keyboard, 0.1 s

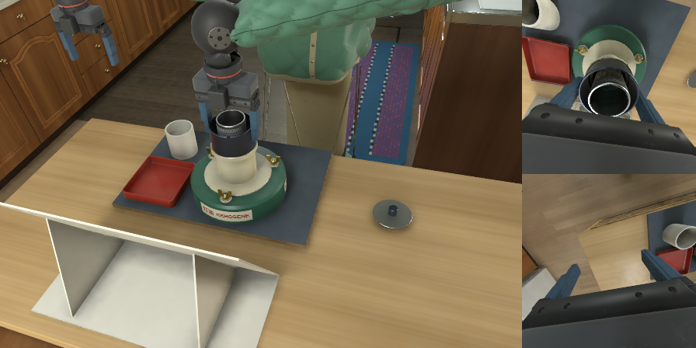R -439 439 917, 0 100 0, 94 0 -34, 110. L -87 479 647, 0 100 0, 94 0 -34, 89. Camera 663, -4 68 73, 100 6 0

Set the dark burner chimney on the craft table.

L> x10
